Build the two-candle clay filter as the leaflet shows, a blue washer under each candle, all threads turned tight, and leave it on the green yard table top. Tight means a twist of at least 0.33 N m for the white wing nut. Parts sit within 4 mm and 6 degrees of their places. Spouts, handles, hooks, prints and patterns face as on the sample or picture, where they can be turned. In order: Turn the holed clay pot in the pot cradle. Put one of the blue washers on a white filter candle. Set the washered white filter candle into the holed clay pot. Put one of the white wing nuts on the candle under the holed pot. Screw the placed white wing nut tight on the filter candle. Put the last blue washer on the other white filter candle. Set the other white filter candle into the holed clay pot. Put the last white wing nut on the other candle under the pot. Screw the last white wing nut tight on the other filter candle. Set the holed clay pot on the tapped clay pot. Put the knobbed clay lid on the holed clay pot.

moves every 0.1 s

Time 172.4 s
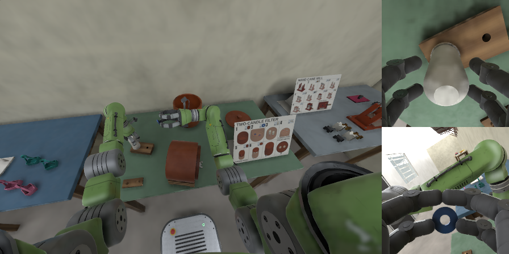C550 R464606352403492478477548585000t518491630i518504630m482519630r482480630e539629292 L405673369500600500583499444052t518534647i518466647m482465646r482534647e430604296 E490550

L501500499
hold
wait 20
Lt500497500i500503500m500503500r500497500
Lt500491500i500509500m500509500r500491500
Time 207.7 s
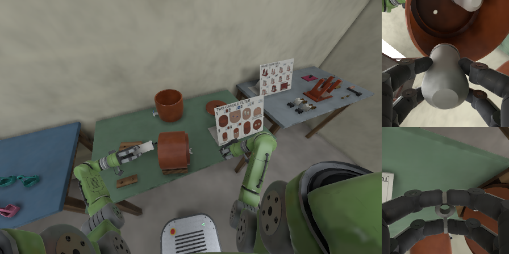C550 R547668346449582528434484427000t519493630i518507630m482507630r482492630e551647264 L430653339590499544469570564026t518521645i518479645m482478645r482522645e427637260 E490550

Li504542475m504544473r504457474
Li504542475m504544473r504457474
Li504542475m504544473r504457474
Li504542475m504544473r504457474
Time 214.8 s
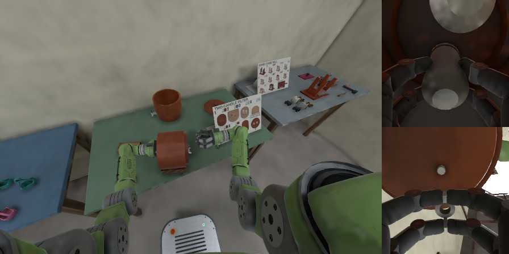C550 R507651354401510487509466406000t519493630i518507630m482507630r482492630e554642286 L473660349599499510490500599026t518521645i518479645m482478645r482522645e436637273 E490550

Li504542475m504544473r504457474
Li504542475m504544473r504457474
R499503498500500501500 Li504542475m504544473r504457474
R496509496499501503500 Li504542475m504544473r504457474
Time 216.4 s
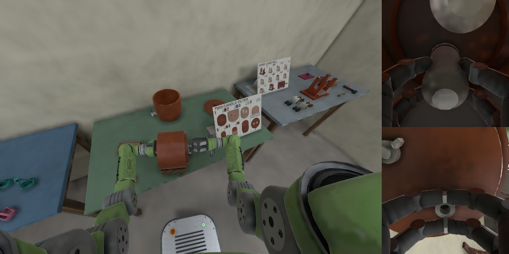C550 R499660351400500491508438422000t519493630i518507630m482507630r482492630e551644282 L473660349599499510490500599026t518521645i518479645m482478645r482522645e436637273 E490550

R496499499481500498500 Li504542475m504544473r504457474
R496499499481500498500 Li504542475m504544473r504457474
R497499499474500497500 Li504542475m504544473r504457474
R498499499461500496500t499516489m501472472r501529471 Li504542475m504544473r504457473
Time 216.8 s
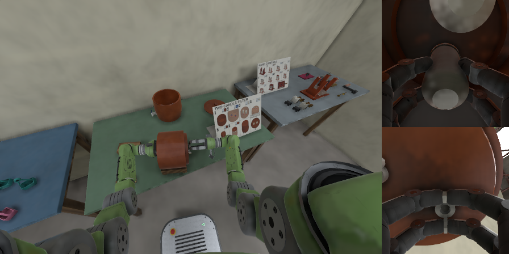C550 R498660351400501490505415448000t519493630i518507630m482507630r482492630e550644282 L473660349599499510490500599026t518521645i518479645m482478645r482522645e436637273 E490550

R498499499450500496500 Li504542475m504544473r504457473
R499500499446501496500 Li504542475m504544473r504457474
R499500499446501495500 Li504542475m504544473r504457474
R499500499446500495500 Li504542475m504544473r504457474
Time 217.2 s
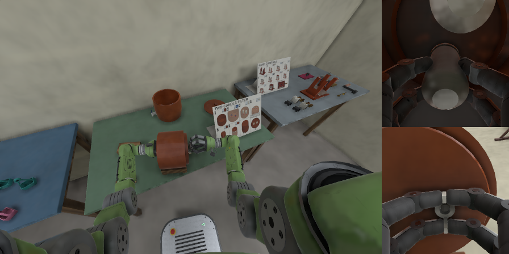C550 R498660351400500491498403522000t517492630i518507630m482507630r482492630e550643282 L473660349599499510490500599026t518521645i518479645m482478645r482522645e436637273 E490550

R499500499446500495500 Li504542475m504544473r504457473
R499500499446500495500 Li504542475m504544473r504457474
R499500499446500495500 Li504542475m504544473r504457474
R499500498445500495500 Li504542475m504544473r504457474
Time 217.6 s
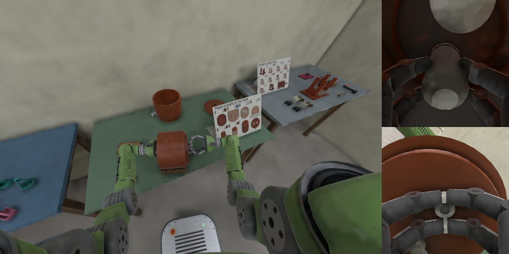C550 R498660351400500490492439579000t517492630i518507630m482507630r482492630e550643283 L473660349599499511489500599026t518521645i518479645m482478645r482522645e436637273 E490550

R499500498445500495500 Li504542475m504544473r504457474
R499500498446500495500 Li504542475m504544473r504457474
R499499498446500495500e499501499 Li504542475m504544473r504457474
R499499498446500495500 Li504542475m504544473r504457474
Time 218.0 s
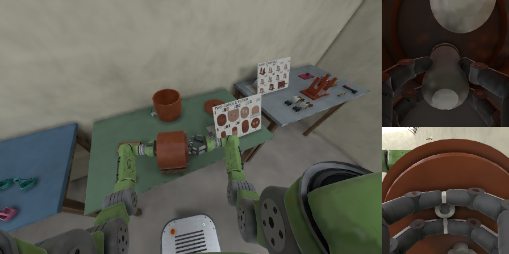C550 R498660351400500490491523597000t517492630i518507630m482507630r482492630e550642283 L473660349599499511489500599026t518521645i518479645m482478645r482522645e436637273 E490550

R499499498446500495500 Li504542475m504544473r504457474
R499499498446500495500 Li504542475m504544473r504457474
R499499498446500495500 Li504542475m504544473r504457474
R499499498445500495500t501517488i500474479m500472473 Li504542475m504544473r504457474
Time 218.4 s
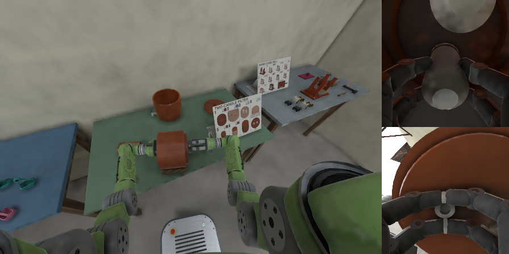C550 R498660351400500491495585553000t517492630i518507630m482507630r482492630e550641282 L473660349599499510490500599026t518521645i518479645m482478645r482522645e436637273 E490550

R499499498445500495500 Li504542475m504544473r504457474
R499498498446500495500 Li504542475m504544473r504457474
R499498498446500495500e500500500 Li504542475m504544473r504457474e500499501
R499498498446500495500 Li504542475m504544473r504457474
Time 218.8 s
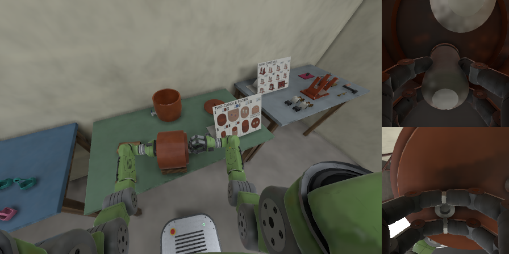C550 R498659351400500491502597477000t518492630i518507630m482507630r482492630e550640282 L473660349599499510490500599026t518521645i518479645m482478645r482522645e436637273 E490550

R499499499457500496500 Li504542475m504544473r504457474
R499499499478500498500 Li504542475m504544473r504457474
Li504542475m504544473r504457474
Li504542475m504544473r504457474
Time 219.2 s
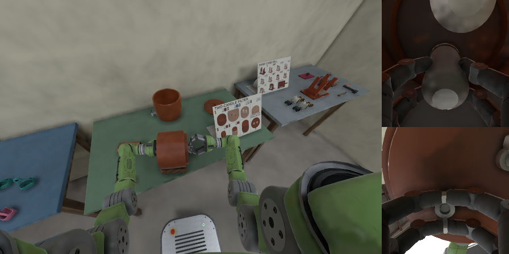C550 R498659351400500491505586450000t518492630i518507630m482507630r482492630e550640282 L473660349599499510490500599026t518521645i518479645m482478645r482522645e436637273 E490550

Li504542475m504544473r504457474
Rt500509494i500485491m500483488r500517487 Li504542475m504544473r504457474
R501499500t500499500i500499500m500499500r500501500 Li504542475m504544473r504457474
R504500500i500501500m500501500r500499500 Li504542475m504544473r504457473
R507500500503500501500t500498500i500502500m500502500 Li504542475m504544473r504457473
R510499500508500501500t500498499i500502499m500502499r500498499 Li504542475m504544473r504457474
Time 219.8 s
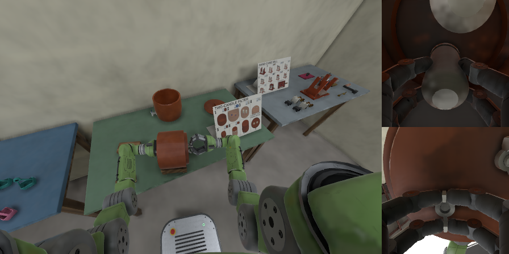C550 R499659351400500491505587451002t518490631i518509631m482509631r482490631e551640283 L473660349599499511489500599026t518521645i518479645m482478645r482522645e436637273 E490550

R513499501513500501500 Li504542475m504544473r504457474
R510499500524500502500t500499500m500501500 Li504542475m504544473r504457474
R505499499540500504500i500501500m500501500r500499500 Li504542475m504544473r504457473
R501499499552499505500 Li504542475m504544473r504457473
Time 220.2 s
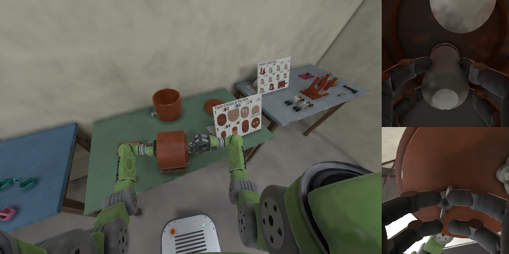C550 R502659351400500491501599484005t518489630i518510630m482510630r482489630e552640283 L473660349599499510490500599026t518521645i518479645m482478645r482522645e436637273 E490550

R500499499556499505500m500501500 Li504542475m504544473r504457474
R500499499557500505500 Li504542475m504544473r504457474
R500499499557500506500i500501501m500501501 Li504542475m504544473r504457473
R500500499557500506500 Li504542475m504544473r504457473
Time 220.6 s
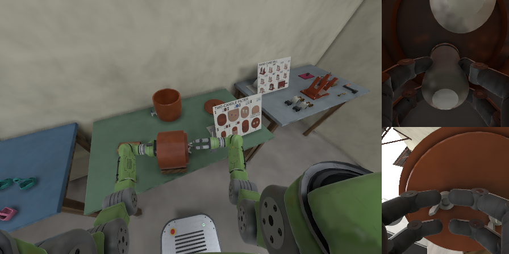C550 R502659351400500491494579561006t518489631i518511630m482511630r482489630e552641283 L473660349599499510490500599026t518521645i518479645m482478645r482522645e436637273 E490550

R500500499557500505500 Li504542475m504544473r504457473
R501499499557500505500 Li504542475m504544473r504457474
R501499499556500505500 Li504542475m504544473r504457474
R500499499556500506500 Li504542475m504544473r504457473
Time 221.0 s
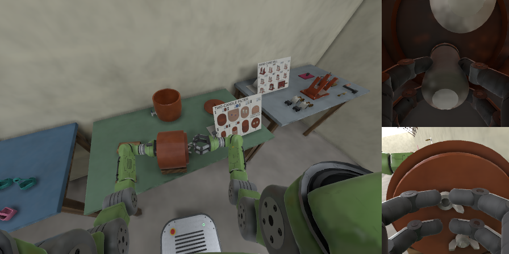C550 R503659352400500491491509599006t518489631i518511631m482511631r482489630e552642283 L473660349599499510490500599026t518521645i518479645m482478645r482522645e436637273 E490550

R500500499557500506500 Li504542475m504544473r504457473
R500499499557500505500 Li504542475m504544473r504457473
R501499499557500505500 Li504542475m504544473r504457474
R500500499556500505500 Li504542475m504544473r504457474
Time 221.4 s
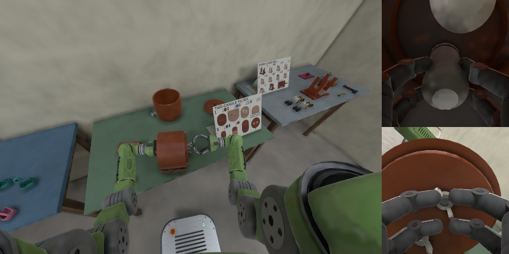C550 R502659352400500491493441580006t518489631i518511631m482511631r482489630e552643283 L473660349599499510490500599026t518521645i518479645m482478645r482522645e436637273 E490550

R500500499556500505500 Li504542475m504544473r504457473
R500499499557500505500 Li504542475m504544473r504457473
R501499499557500505500 Li504542475m504544473r504457473
R501499499556500505500 Li504542475m504544473r504457474
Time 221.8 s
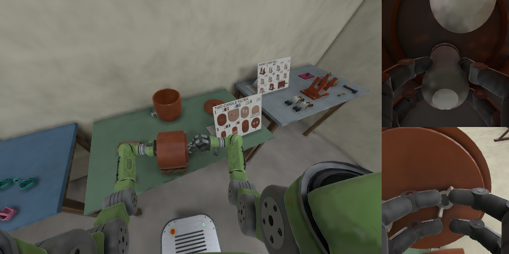C550 R502659352400500491500400502006t518489631i518511631m482511631r482489630e552643283 L473660349599499510490500599026t518521645i518479645m482478645r482522645e436637273 E490550

R500499499556500505500 Li504542475m504544473r504457474
R496499498549500505500 Li504542475m504544473r504457473
R488500497535500503500 Li504542475m504544473r504457473
R486499497508500501500 Li504542475m504544473r504457473
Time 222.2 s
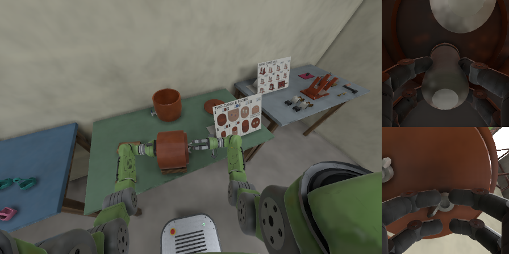C550 R500659351400500491506421439006t518489631i518511631m482511631r482489630e551644282 L473660349599499510490500599026t518521645i518479645m482478645r482522645e436637273 E490550

R491499498475500498500 Li504542475m504544473r504457473
R497499499453500495500 Li504542475m504544473r504457473
R499500499445500495500 Li504542475m504544473r504457473
R500500499443500495500 Li504542475m504544473r504457474
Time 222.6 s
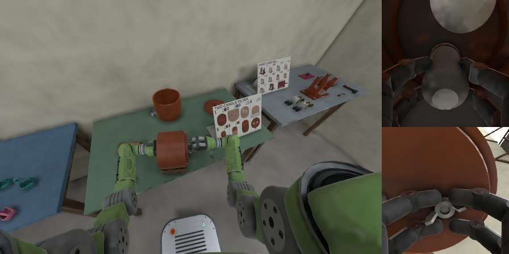C550 R498659351400500491501401487006t518489631i518511631m482511631r482489630e550644282 L473660349599499510490500599026t518521645i518479645m482478645r482522645e436637273 E490550

R500499499443500495500r500499501 Li504542475m504544473r504457473
R500499499444500495500 Li504542475m504544473r504457473
R500499499444500495500i500501500 Li504542475m504544473r504457473
R500499499444500495500 Li504542475m504544473r504457473
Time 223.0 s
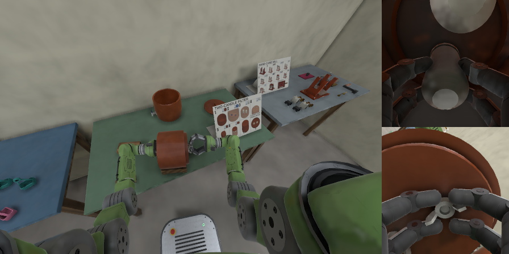C550 R498659351400500491494423564006t518489631i518511631m482511631r482489630e551643282 L473660349599499510490500599026t518521645i518479645m482478645r482522645e436637273 E490550

R500499499444500495500 Li504542475m504544473r504457473
R500500499444500495500 Li504542475m504544473r504457473
R500500498444500495500 Li504542475m504544473r504457473
R500499499444500495500 Li504542475m504544473r504457473
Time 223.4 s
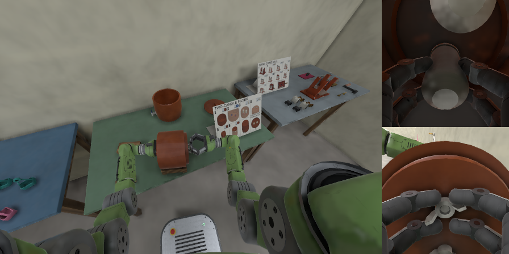C550 R498659351400500491491483598007t518489631i518512631m482511631r482489631e551642282 L473660349599499510490500599026t518521645i518479645m482478645r482522645e436637273 E490550

R500499499443500495500 Li504542475m504544473r504457473
R500499499443500495500 Li504542475m504544473r504457473
R500499499444500495500 Li504542475m504544473r504457473
R500499499444500495500 Li504542475m504544473r504457473
